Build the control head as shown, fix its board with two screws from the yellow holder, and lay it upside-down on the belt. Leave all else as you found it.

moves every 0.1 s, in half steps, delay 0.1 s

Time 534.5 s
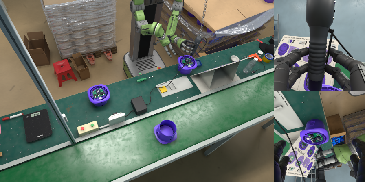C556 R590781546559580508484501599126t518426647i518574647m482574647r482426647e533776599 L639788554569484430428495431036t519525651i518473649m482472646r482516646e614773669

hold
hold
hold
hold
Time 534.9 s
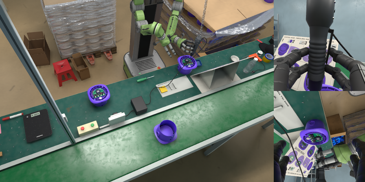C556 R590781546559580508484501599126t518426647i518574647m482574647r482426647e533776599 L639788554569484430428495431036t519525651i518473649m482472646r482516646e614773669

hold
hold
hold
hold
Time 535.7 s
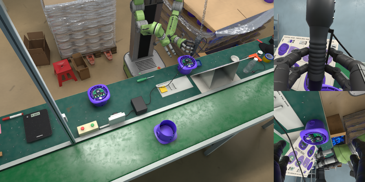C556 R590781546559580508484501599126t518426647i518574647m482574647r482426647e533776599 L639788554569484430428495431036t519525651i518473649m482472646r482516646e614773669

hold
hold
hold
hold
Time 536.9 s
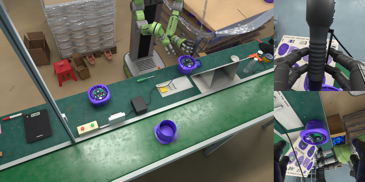C556 R590781546559580508484501599126t518426647i518574647m482574647r482426647e533776599 L639788554569484430428495431036t519525651i518473649m482472646r482516646e614773669

hold
R500500504 L502502503
hold
Re500502500 Le499502498
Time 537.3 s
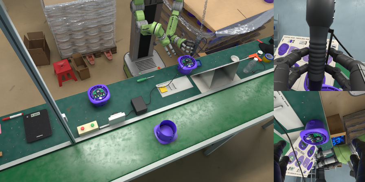C556 R590781547559580508485501599126t518426647i518574647m482574647r482426647e533777600 L639788554569484430428495431036t519525651i518473649m482472646r482516646e614773669

hold
hold
hold
hold
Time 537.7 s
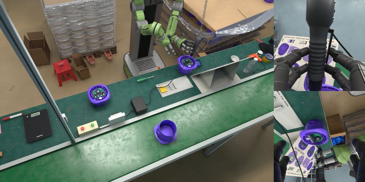C556 R590781547559580508484501599126t518426647i518574647m482574647r482426647e533777599 L639788554569484430428495431036t519525651i518473649m482472646r482516646e614773669

hold
hold
hold
hold
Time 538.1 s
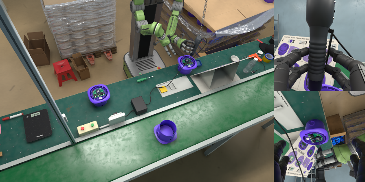C556 R590781547559580508484501599126t518426647i518574647m482574647r482426647e533777599 L639788554569484430428495431036t519525651i518473649m482472646r482516646e614773669

hold
hold
hold
R501500502e500502500 L502502503e499502498
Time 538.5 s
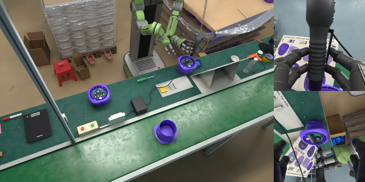C556 R590781547559580508484501599126t518426647i518574647m482574647r482426647e533777599 L639788554569484430428495431036t519525651i518473649m482472646r482516646e614773669

R501502502e500504500 L502504503e499504498
R501502502
hold
hold
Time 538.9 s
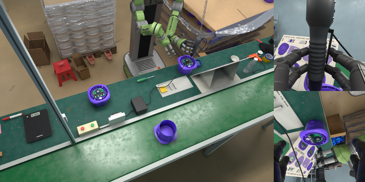C556 R590782547559580508484501599126t518426647i518574647m482574647r482426647e533777599 L639788554569484430428495431036t519525651i518473649m482472646r482516646e614774669

hold
hold
hold
hold
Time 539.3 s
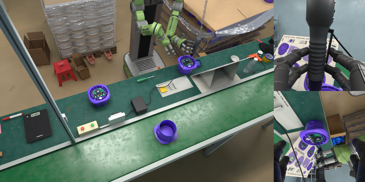C556 R590782547559580508484501599126t518426647i518574647m482574647r482426647e533777599 L639788554569484430428495431036t519525651i518473649m482472646r482516646e614774669

L499502503
R499500503e500504500 Le499504498
R499502503e498506501 L502504503
Re500504500
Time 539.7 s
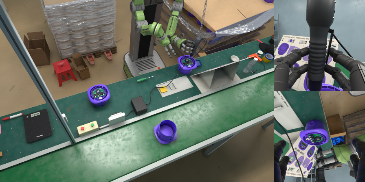C556 R590782547559580508484501599126t518426647i518574647m482574647r482426647e533778599 L639789554569484430428495431036t519525651i518473649m482472646r482516646e614774669

L502504503499498503500
hold
hold
hold
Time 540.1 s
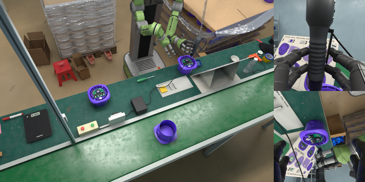C556 R590782547559580508484501599126t518426647i518574647m482574647r482426647e533778599 L639789554570484430429495430036t519525651i518473649m482472646r482516646e614774669

hold
hold
hold
hold
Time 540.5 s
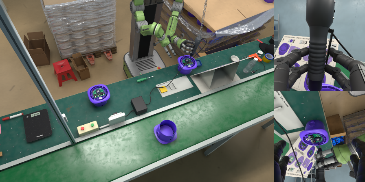C556 R590782547559580508484501599126t518426647i518574647m482574647r482426647e533778599 L639789554570484430429495430036t519525651i518473649m482472646r482516646e614774669

hold
hold
hold
hold
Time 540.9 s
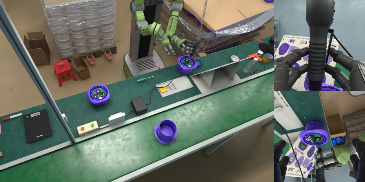C556 R590782547559580508484501599126t518426647i518574647m482574647r482426647e533778599 L639789554570484430429495430036t519525651i518473649m482472646r482516646e614774669

hold
hold
hold
hold
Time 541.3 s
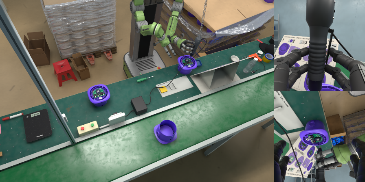C556 R590782547559580508484501599126t518426647i518574647m482574647r482426647e533778599 L639789554570484430429495430036t519525651i518473649m482472646r482516646e614774669

hold
hold
hold
hold
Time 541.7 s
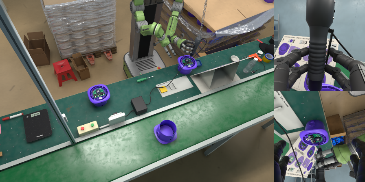C556 R590782547559580508484501599126t518426647i518574647m482574647r482426647e533778599 L639789554570484430429495430036t519525651i518473649m482472646r482516646e614774669

hold
hold
hold
hold
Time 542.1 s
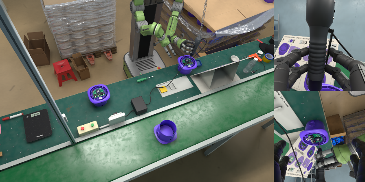C556 R590782547559580508484501599126t518426647i518574647m482574647r482426647e533778599 L639789554570484430429495430036t519525651i518473649m482472646r482516646e614774669

hold
hold
hold
hold
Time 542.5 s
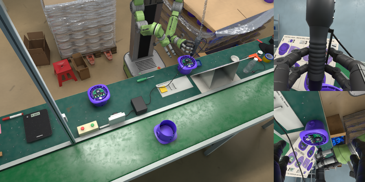C556 R590782547559580508484501599126t518426647i518574647m482574647r482426647e533778599 L639789554570484430429495430036t519525651i518473649m482472646r482516646e614774669

hold
hold
hold
hold
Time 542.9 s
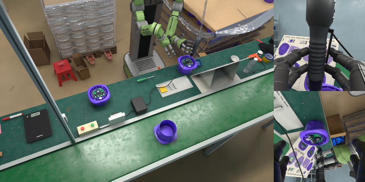C556 R590782547559580508484501599126t518426647i518574647m482574647r482426647e533778599 L639789554570484430429495430036t519525651i518473649m482472646r482516646e614774669

hold
hold
hold
hold
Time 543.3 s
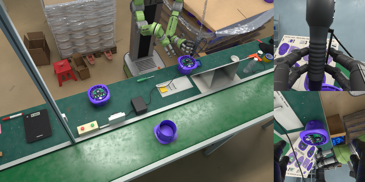C556 R590782547559580508484501599126t518426647i518574647m482574647r482426647e533778599 L639789554570484430429495430036t519525651i518473649m482472646r482516646e614774669

hold
hold
hold
hold
